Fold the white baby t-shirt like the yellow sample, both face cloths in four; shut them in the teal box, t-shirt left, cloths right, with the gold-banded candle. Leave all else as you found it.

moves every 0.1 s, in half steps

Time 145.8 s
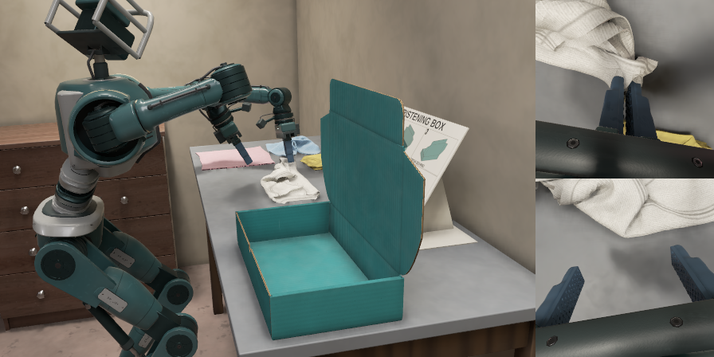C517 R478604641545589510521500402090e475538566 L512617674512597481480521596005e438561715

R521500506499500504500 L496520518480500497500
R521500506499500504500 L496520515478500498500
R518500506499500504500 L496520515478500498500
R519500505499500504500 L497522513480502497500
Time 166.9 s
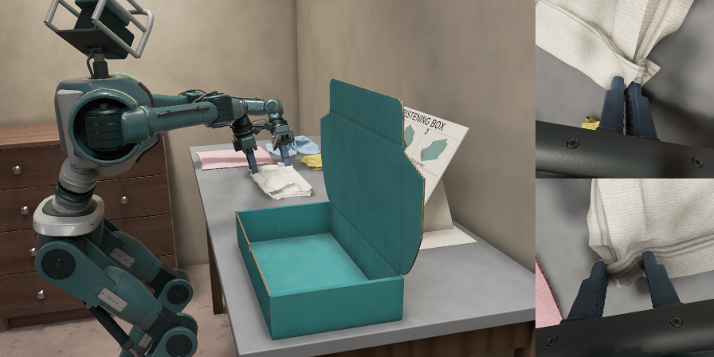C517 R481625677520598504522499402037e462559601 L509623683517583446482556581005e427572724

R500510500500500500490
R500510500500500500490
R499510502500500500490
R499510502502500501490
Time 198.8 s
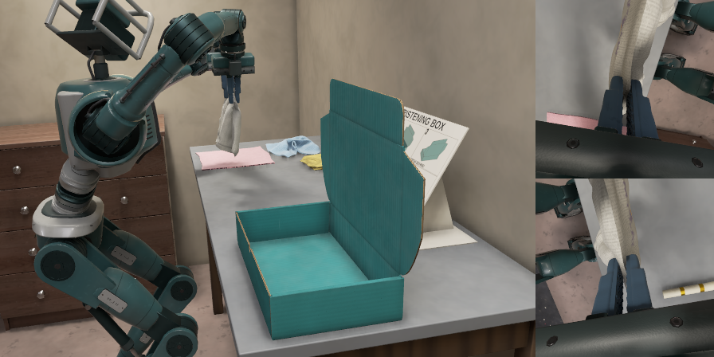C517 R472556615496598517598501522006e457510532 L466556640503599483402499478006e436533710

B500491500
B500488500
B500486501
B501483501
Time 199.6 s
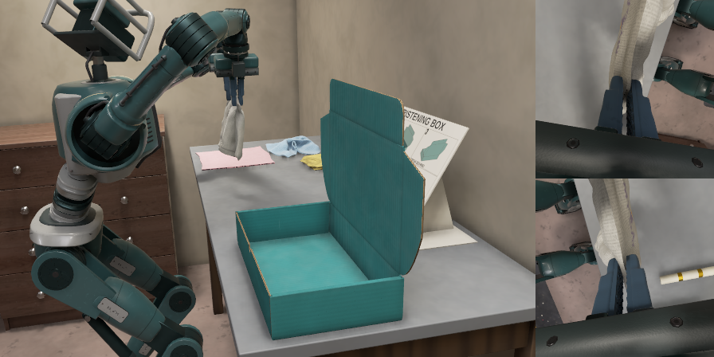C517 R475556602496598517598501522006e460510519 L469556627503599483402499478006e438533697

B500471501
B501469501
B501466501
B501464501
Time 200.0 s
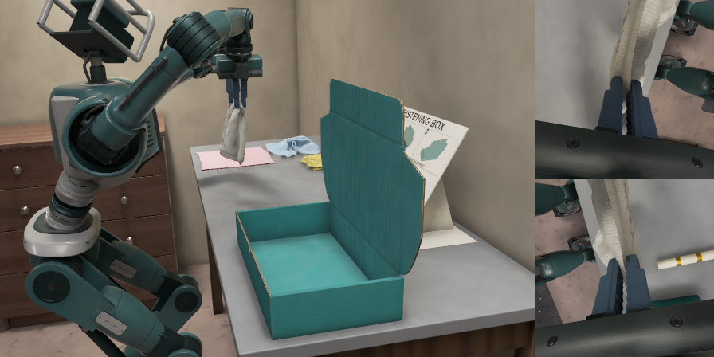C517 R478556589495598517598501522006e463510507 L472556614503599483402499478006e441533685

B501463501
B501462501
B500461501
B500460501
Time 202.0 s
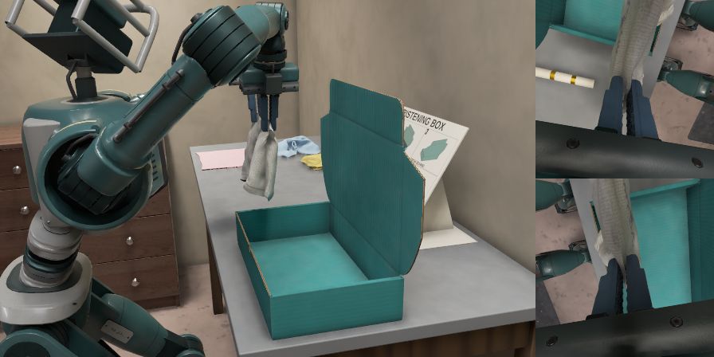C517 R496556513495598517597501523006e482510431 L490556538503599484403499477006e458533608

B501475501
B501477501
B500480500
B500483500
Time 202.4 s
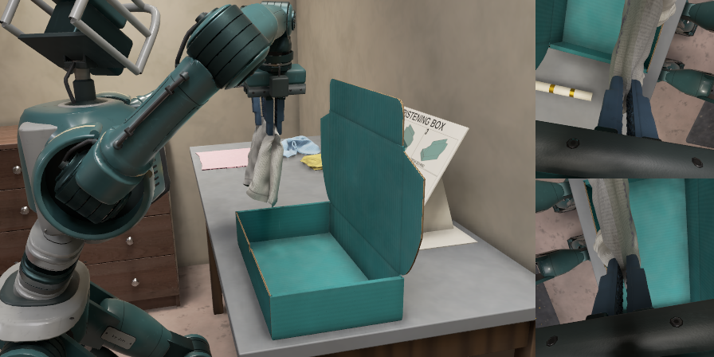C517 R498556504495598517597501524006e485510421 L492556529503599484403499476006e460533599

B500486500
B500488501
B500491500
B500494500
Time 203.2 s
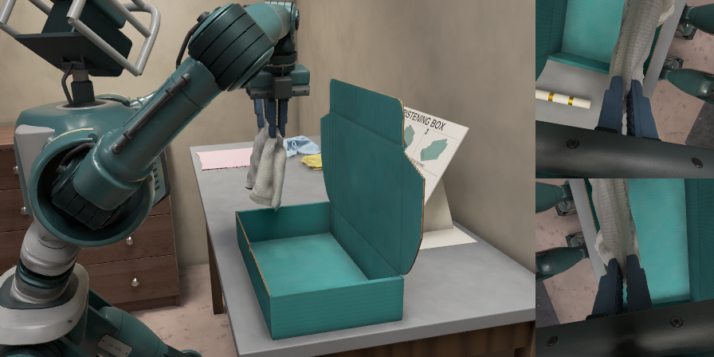C517 R500556499495598517597501524006e486510416 L493556524503599483403499476006e461533593

hold
R500500500
hold
hold
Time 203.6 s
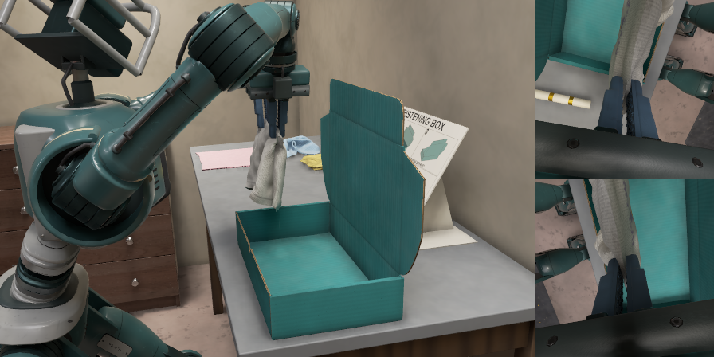C517 R500556499495598517597501524006e486510416 L493556524503599483403499476006e461533593

hold
hold
hold
R506500499498500496500 L504500501501500496500
R513502500497500490500 L512500501499500492500
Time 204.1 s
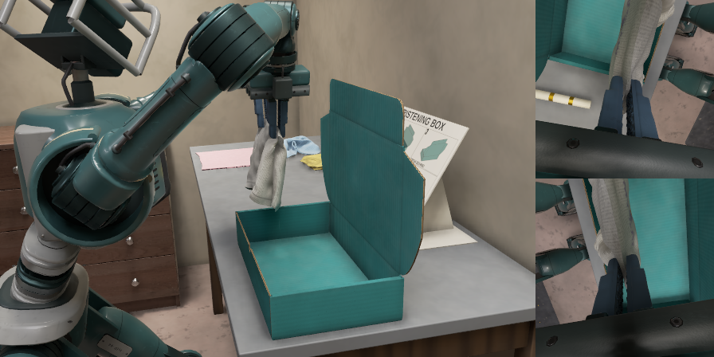C517 R500556498496599516597500524006e486509416 L494556524504599484403500476006e461533593

R517502501497502485500 L519500502500500487500
R522504502496502482500 L523502503502502484500
R526506503496502479500 L528506504502502481500
R530508503496504479500 L530508503503502480500
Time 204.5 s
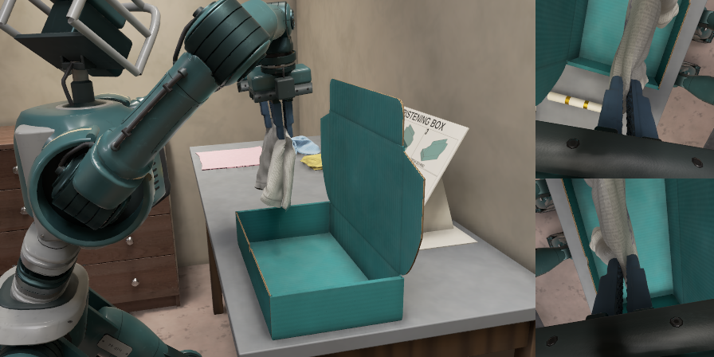C517 R504557499508599514597489523006e485508417 L498557524515598484403511477006e460533594

R530508503494504478500 L532510505503502480500
R529508502496504476500 L530510503502502478500
R527510501497504478500 L528510504502502478500
R527512501497504478500 L528510504502502478500
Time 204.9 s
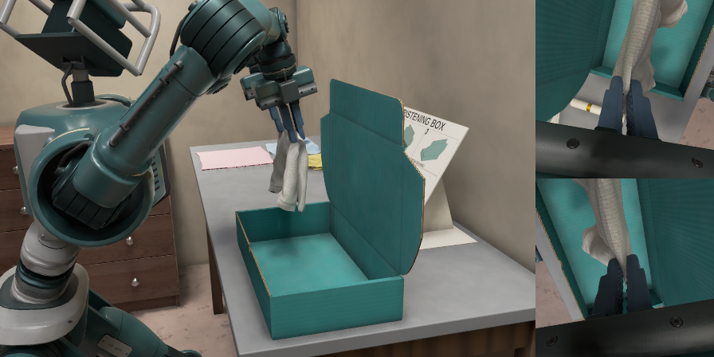C517 R510559499522597511595476522006e484506419 L504559525527595485405524478006e460535596

R527514501497504478500 L528514504502502478500
R526514503497504478500 L528516504502502478500
R525516504497504478500 L525516504503502480500
R526520503497504478500 L525518504503502480500
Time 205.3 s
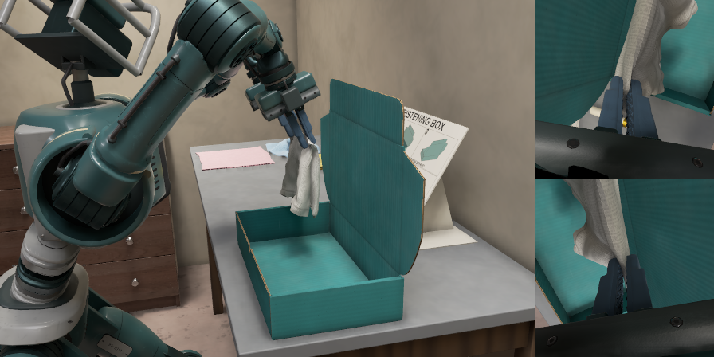C517 R516562500539592508590460519006e482504422 L510562526543590487410540480006e459537598

R524522501497504478500e490488515 L525522504503502480500
R520526503498504480500e471468528 L523524503502502478500
R513528510498502483500e430436557 L522524504503502480500
R515522504499502482500e393420578 L519522505502502481500
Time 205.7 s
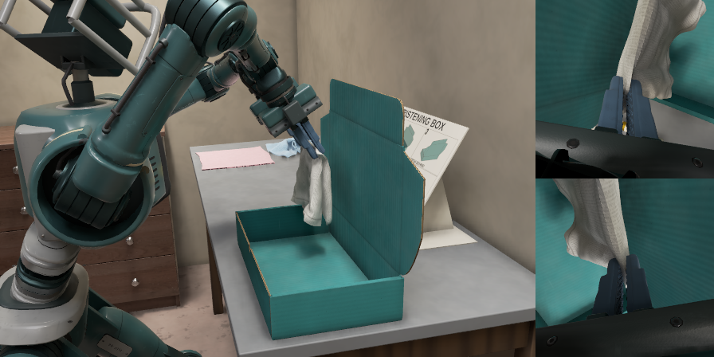C517 R520568501551586506584448518006e476497428 L515567526555583488417553482006e458541600

R517512498500504484500e401438575 L513516503501502486500
R514506495501504488500e431466555 L510512500500502490500
R508504499e467486530 L506506499
hold
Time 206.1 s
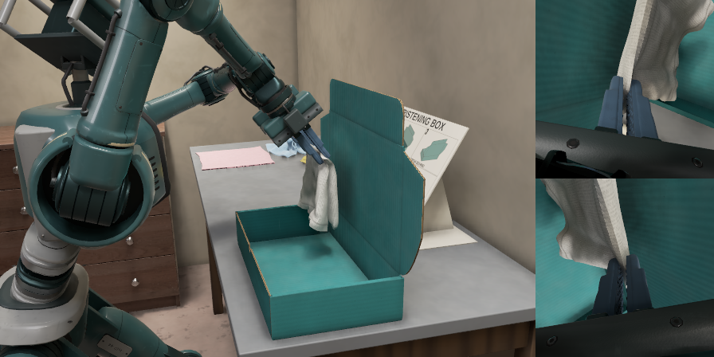C517 R523570501559581505579441516006e460488440 L517570527561579488421559483006e458543601

L500500500
hold
hold
hold
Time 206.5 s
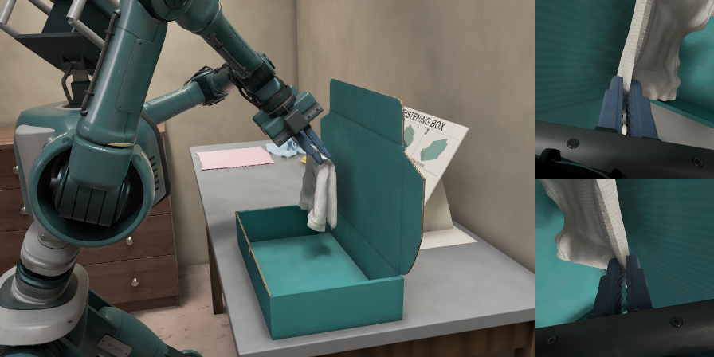C517 R523570501558581505579442516006e460488440 L518570527561579488421559483006e458543601

hold
hold
hold
hold
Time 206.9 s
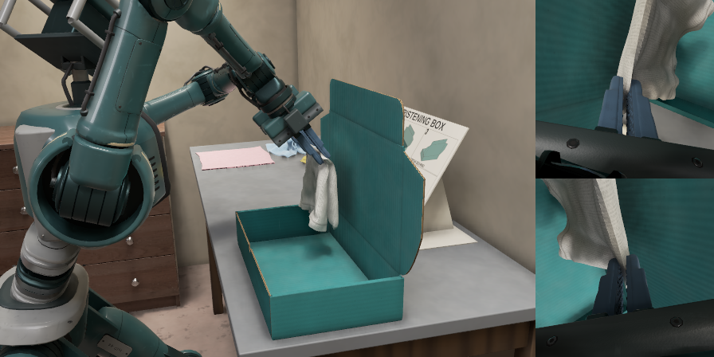C517 R523570501558581505579442516006e460488440 L518570527561579488421559483006e458543601

hold
hold
hold
hold
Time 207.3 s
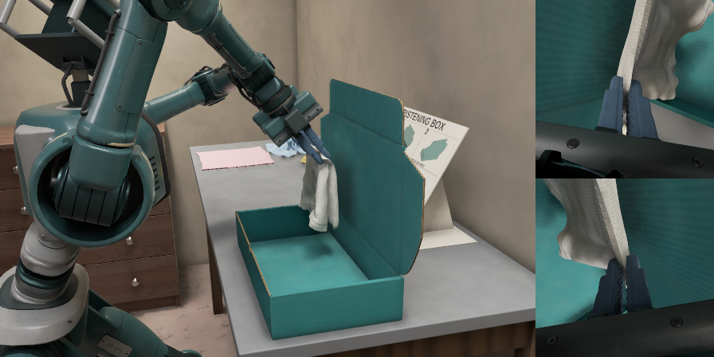C517 R523570501558581505579442516006e460488440 L517570527561579488421559483006e458543601

hold
hold
hold
hold
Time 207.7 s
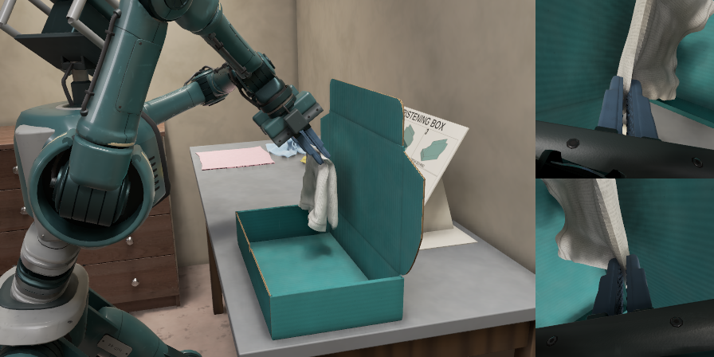C517 R523570501558581505579442516006e460488440 L517570527561579488421559483006e458543601

hold
hold
R503504500 L503502502500500503500
R507508501499500502500 L508506503501500506500
R512512501498500506500 L512512504499500507500
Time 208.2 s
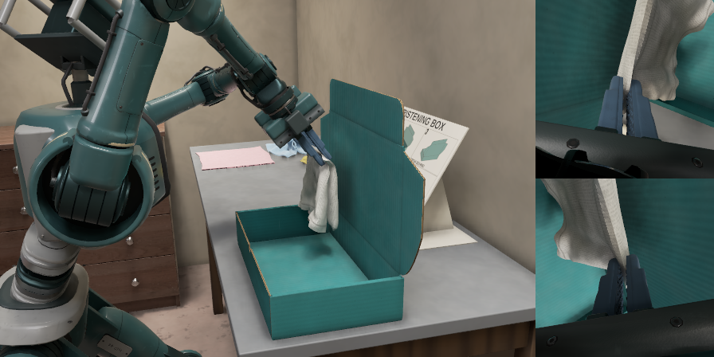C517 R524571501558582505580442517006e461489440 L518570527558580488419556483006e458543601

R513516503497500510500 L515516504498500509500
R513520503497500510500 L513520503497500510500
R513524503497500510500 L512524504497500510500
R509526502498500509500 L509526505499500507500e502506501
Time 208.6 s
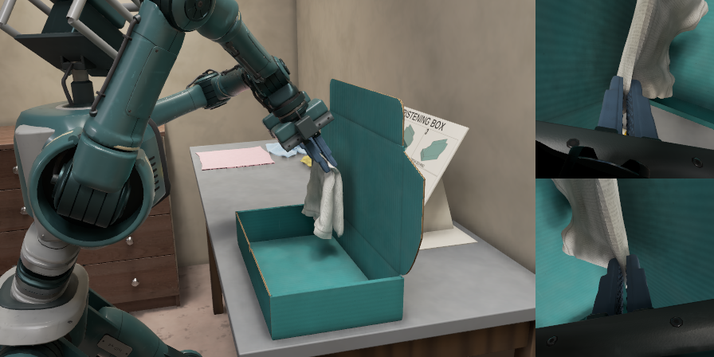C517 R527575502551586503584449518006e467492441 L521575528553584486415550482006e459545600

R506526502499500507500 L506528502501500506500
R503530500 L502530501499500504500
R501532498500500503500 L498532499499500504500
R498534499 L497532500
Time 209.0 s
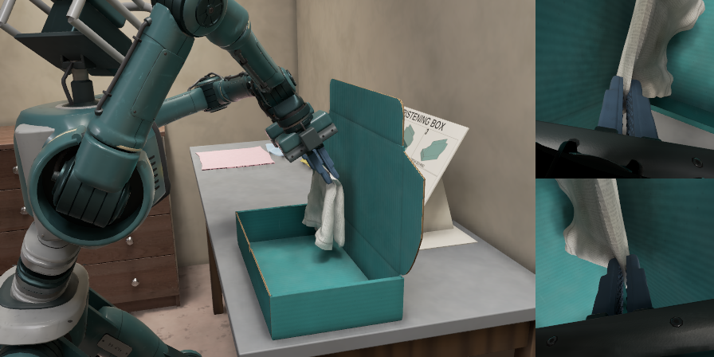C517 R527581502548588503586452518006e471494443 L521581528550585486414547482006e460547601

R496532499 L496532499
R490530497 L491530498
R485528496 L486528499
R478524496e485496519 L480526497
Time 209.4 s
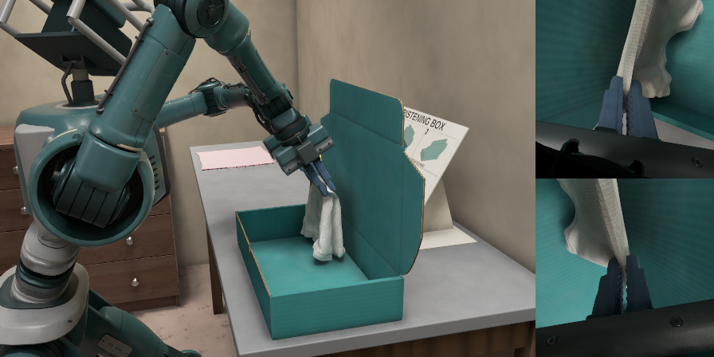C517 R525587501548588503586452518006e471494445 L520587528550585486414547482006e459551601

R474522495e467488532 L475522496
R472520493e456484539 L472518493
R472516493e455486541 L471516495
R472514493e456488537 L471516495
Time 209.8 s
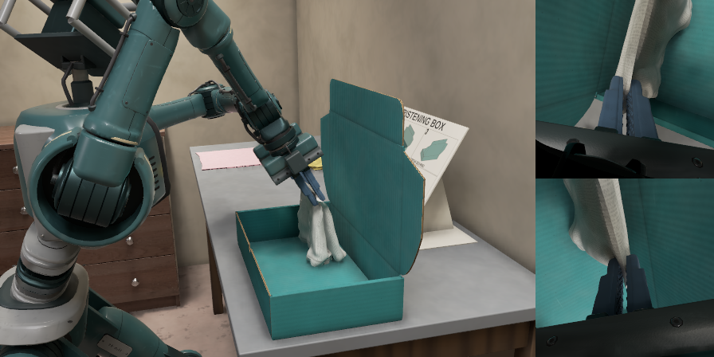C517 R519592500548587503586452518006e463491453 L514591526550585486414548482006e458552603

R472514493e458490534 L471514495
R471512495e463492527 L472512493
R474508495499500502500e468494521 L474510495
R478506496e473496515 L478506496
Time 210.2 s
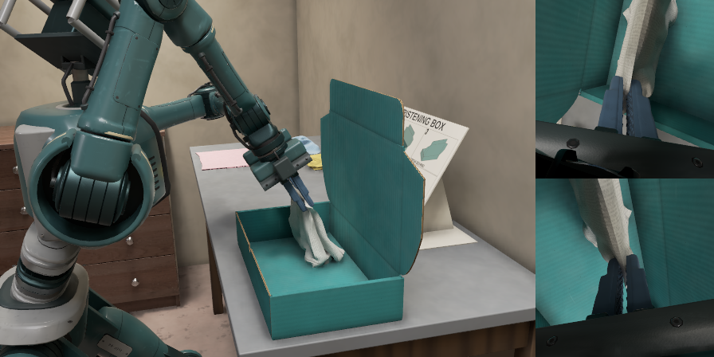C517 R514594499548588503586452518006e455490458 L509593525550585486414547482006e458553603

R484504498e481496508 L484504498
R491502498e489498504
L498500499
L498500499
hold
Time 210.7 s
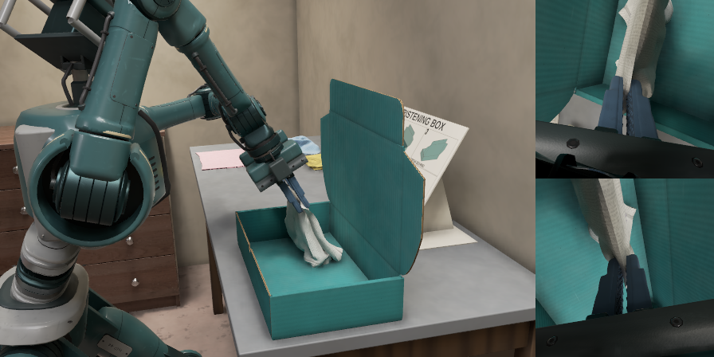C517 R512594498548588503586453518006e453489460 L506594525550586486414547482006e458553604

hold
hold
R494496498 L496496499500500503500
R488492499500500503500 L490492497499500504500
R481488495501502506500 L481488495499500504500
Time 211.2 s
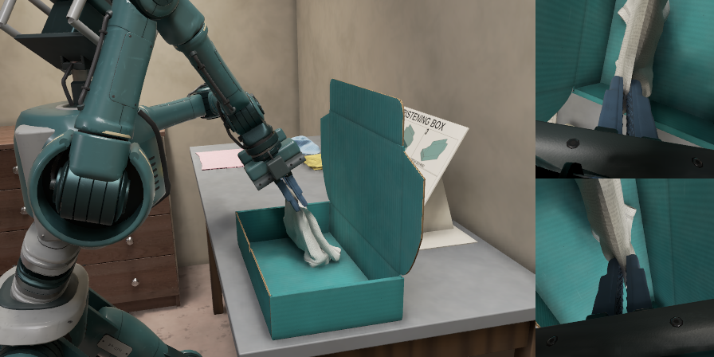C517 R510593498547588503587454518006e452489458 L505593524548586485413546482006e458553603

R475488493499502507500 L474486495499500504500
R469490494498500506500 L469488494499500507500
R467492494498500506500 L468492492498500509500e498484499
R465496493498500509500 L465496493498500509500
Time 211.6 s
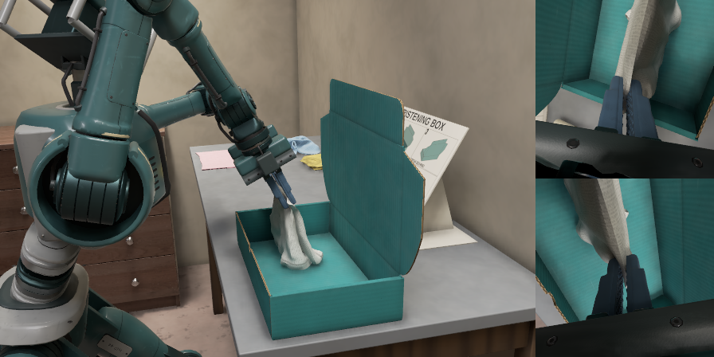C517 R505591497543590502589457518006e451487453 L499591523545588485411542481006e457551603

R466500491497500510500 L465500493498500509500
R468500492498500509500 L468502492498500509500
R469500494498500509500 L471500492498500509500
R477500494499500507500 L477498494499500507500
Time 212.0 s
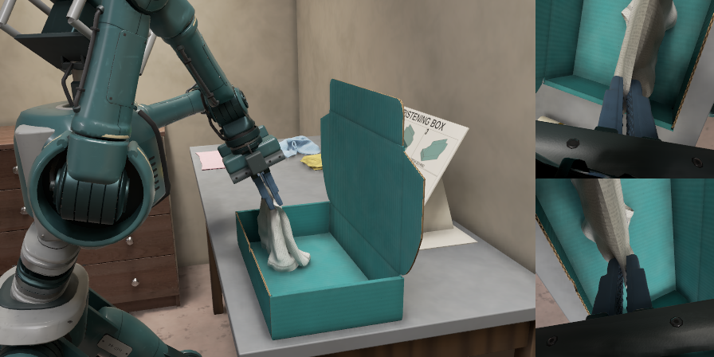C517 R498591495537593500591463519006e451486449 L493591521540590484409536481006e457549603

R484500498501500506500 L482500496498502506500
R491502498
R496500499499500502500 L497500500
hold
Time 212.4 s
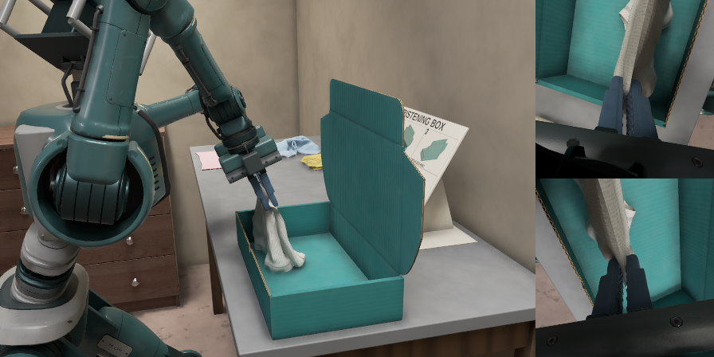C517 R496591495535594500592466519006e452486448 L490591521537591482408534481006e457550603

L500500500
hold
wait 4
R529480505500500497500 L526480505502498497500
R559462513501500493500 L557462512503498492500
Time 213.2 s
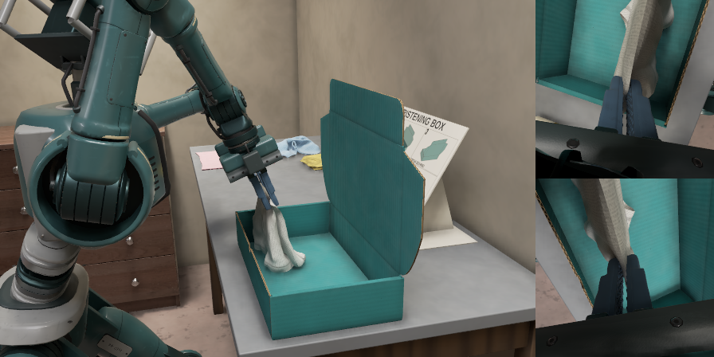C517 R498590495536593500592465519006e452486447 L492590521538591483408535481006e457549603

R589464519502500491500 L588464518505500491500
R605482521502500491500e552520508 L605482524503500490500
R610498522502500491500e562528518 L610498525502500491500
R589512516 L588512521
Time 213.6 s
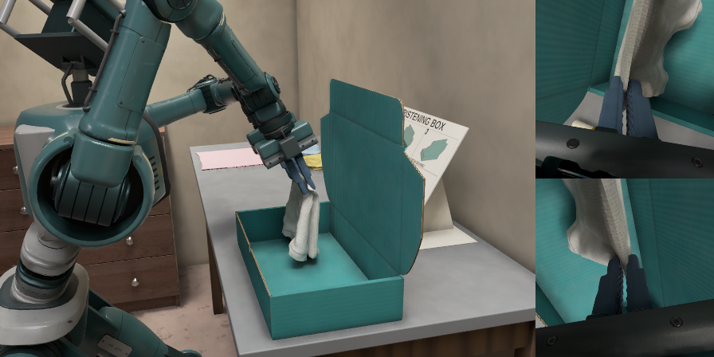C517 R518585500541591501590460519006e462490448 L512585526543589485410541481006e459549601

R497540500500500500500 L497542500500500500500
R402570482499500504500 L404572480499500504500e486524517
R361590473498500509500 L363592471498500509500e488534516
R379596473497500513500e446502572 L377596475497500513500e495538509
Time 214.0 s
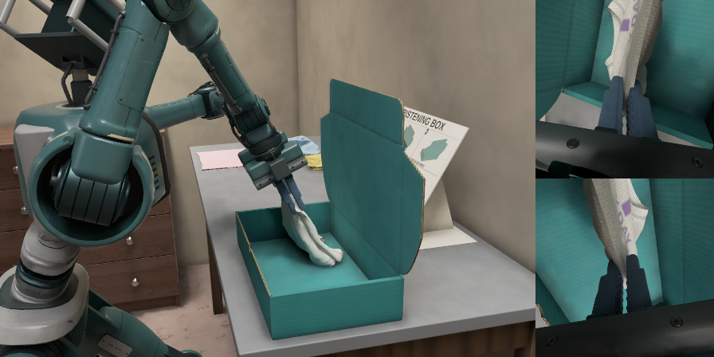C517 R506597497539592501590461519006e457490456 L501597523542589485410539481006e458554603

R418582481496500518500 L417584483496500518500
R450554489498502516500 L452556490498500516500
R477528494 L478528496
R494512498499500504500 L492510497499500504500
